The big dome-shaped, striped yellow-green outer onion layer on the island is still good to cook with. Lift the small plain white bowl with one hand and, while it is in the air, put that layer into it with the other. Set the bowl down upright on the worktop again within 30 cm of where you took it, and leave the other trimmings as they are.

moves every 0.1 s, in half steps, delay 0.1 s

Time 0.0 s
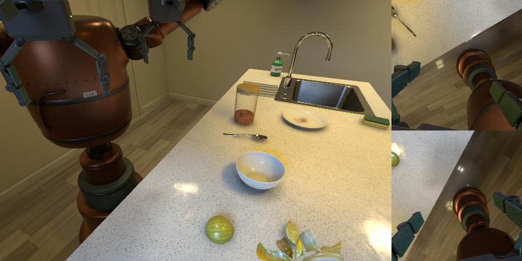C532 R434543349500600500406500467138e349496346 L479542428500600500406500467138e516491505

hold
R500504500 L500504500e503508498
R500514500e502522496 L500514500e508524494
R500530500e504542492 L500528500e510540490
R499548498e503560488 L499546498e507550492
R500564497e504572485 L499562498e502554499
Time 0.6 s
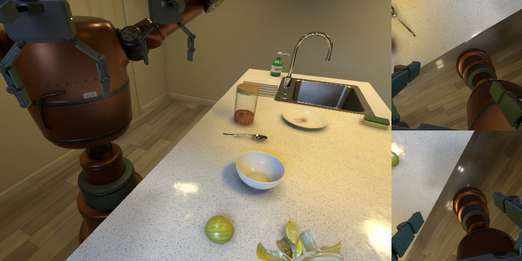C532 R434545349500600500406500467138e349499345 L479543428500600500406500467138e516493504

R499568498e504576485 L499566498e497554502
R499568498e504576485 L500568500e495554504
R500560500e504570485 L500560500e494552502
R500556500e505564486 L500556500e494550502
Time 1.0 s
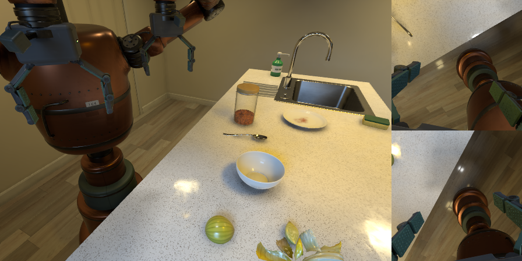C532 R434555349500600500406500467138e350509343 L479553427500600500406500467138e516501504

R500552500e503560488 L500552500e494548502
R498550501e503558488 L500550500e494546502
R498548501e503556488 L500550500e494546502
R498548501e503556488 L500548500e493546500
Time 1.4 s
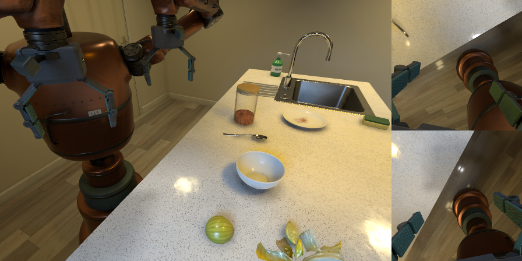C532 R434563349500600500406500467138e350519341 L479561427500600500406500467138e516509505

R500550500e505558486 L498550501e493548500
R499552498e505560486 L498550501e493548500
R499550498e504558485 L498550501e493550500
R498552501e504560485 L498550501e494552502
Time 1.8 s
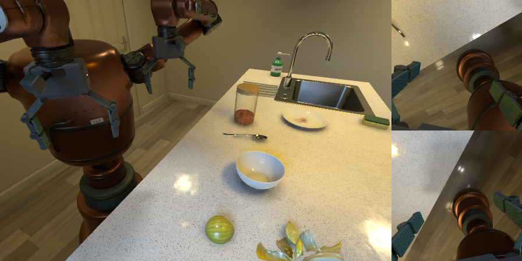C532 R434571349500600500406500467138e351528339 L479569427500600500406500467138e515516505

R498550501e505560484 L498550501e494554502
R500546503e507560485 L498548501e496556501
R498534501e508552487 L498538501e497556500
Re506536491 L500522503e499542498
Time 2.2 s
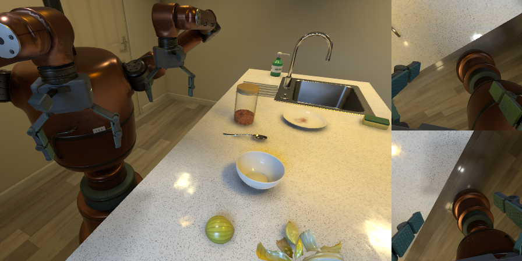C532 R434578349500600500406500467138e352537336 L479576427500600500406500467138e514523506

hold
R498500504
hold
hold
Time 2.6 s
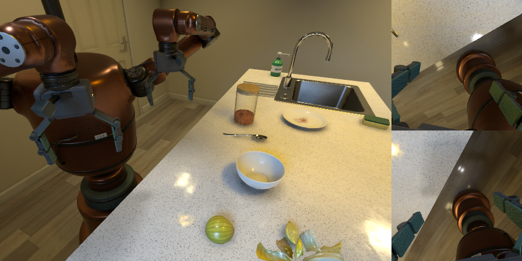C532 R434580349500600500406500467138e352541335 L479579427500600500406500467138e513529506

R500504500
hold
R502502499500500500460 L502500499500500500460
R519504496498496497460e506486505 L524500492498494501460
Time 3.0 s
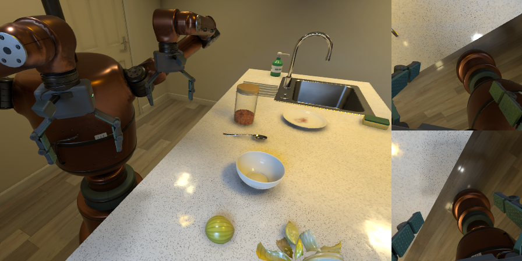C532 R434581349500600500406500467138e352541335 L479579428500600500406500467138e514529506

R541508492492490493460e516480511 L553500481496488505460
R572514486487482490461e534474519 L588500467493482508460
R595516484482476486500e550488520 L615500460492476509460
R612520480481472484500e559496523 L630500454490474510460
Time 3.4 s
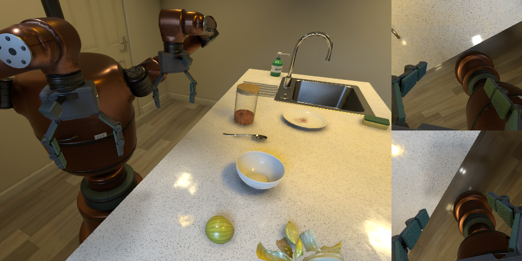C532 R438582348502600498407501464116e354539336 L485579425498600499407498463115e512528508

R618522478480470483500 L638500451490470510460
R621522478479470481500 L641500448490470510460
R622524477479470481500 L642500450490470510460
R622526477477470479500 L644500449490470510460
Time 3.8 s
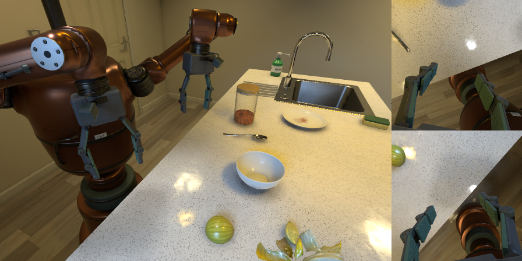C532 R455585345511599489414504450093e364538340 L504579418492599494414490450079e512528508

R621528475477470479500 L642500450489470508464
R621530475477468479500 L641502448489470508500
R620532474477468479500 L640502447489470508500
R618536475477468479500 L638508445490470510500
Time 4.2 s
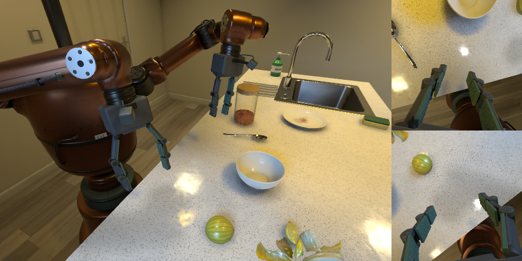C532 R471588342521596482422505438093e374541344 L523579411488599488422483440047e516530503

R617540473477470479500 L639514442490470510500
R613548471477470479500 L635524440490470510500
R607552470479470481500 L628536438490470510500
R596558471480472483500 L612552437489470508500
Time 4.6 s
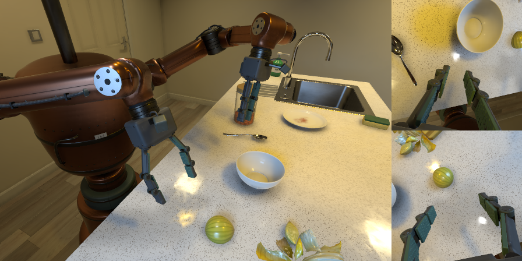C532 R491595337535590475435504424093e382546348 L546581402484597480435475429034e523535493

R583558474481474484500 L591568438490472507500
R563552478484478485500 L559572449492476506500
R547544483488482487500 L531566462494482505500
R526530488 L511544474
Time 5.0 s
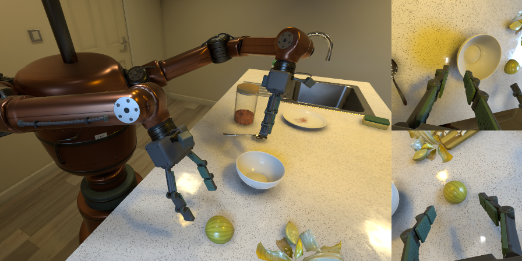C532 R505603333545585472446501416093e388553351 L562590393482595474447468421034e529542484

L500524487
R503506498
hold
L498500501500498500500
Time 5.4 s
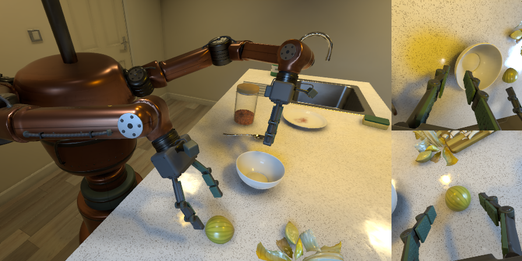C532 R508607332550582472450500413093e389556351 L563595390482594471451466420034e529544483

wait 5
R497498500 L497498500
hold
hold
hold
R509514496 L496518495
R520532490 L493540488
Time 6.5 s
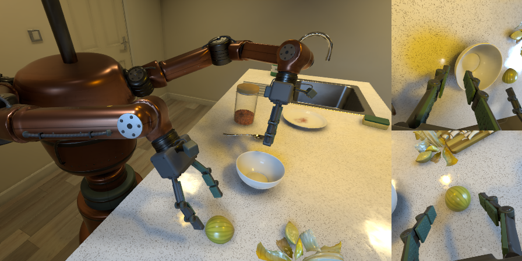C532 R508607332550582472450500413093e388556351 L563595390482594471452466419034e529543483

R531550485 L490562480
R536558481 L489574476
R531552482 L489566478
R524540485 L488554484
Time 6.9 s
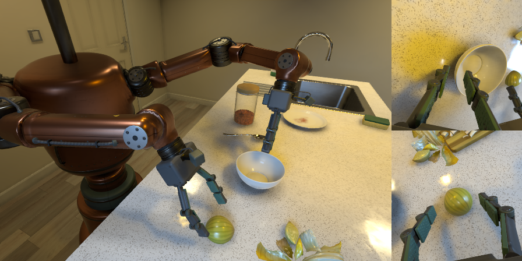C532 R511612330550582472450500413093e392560354 L562601388482594471452466419034e530545482

R514524492 L491532492
hold
hold
L499500498
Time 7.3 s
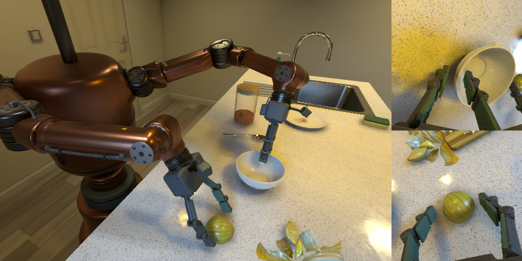C532 R515618328550582472450501413093e396564357 L561610386482594471452466419034e531546481

hold
hold
R500500500500500500474 L499498498499500498466
hold
L498498501
